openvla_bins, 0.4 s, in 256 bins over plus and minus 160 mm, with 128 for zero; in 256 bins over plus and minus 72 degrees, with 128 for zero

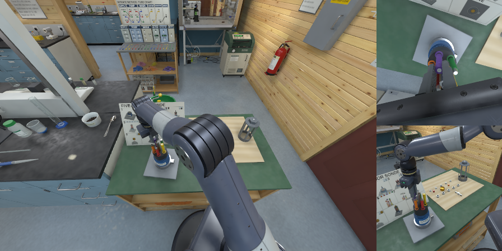R -176 71 661, 0 66 75, 82 -43 37, 14. Base. Head 33 49. Camera 775, 0 -66 -75

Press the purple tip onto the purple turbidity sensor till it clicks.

128 129 129 128 128 128 0 128 128 128 128 128
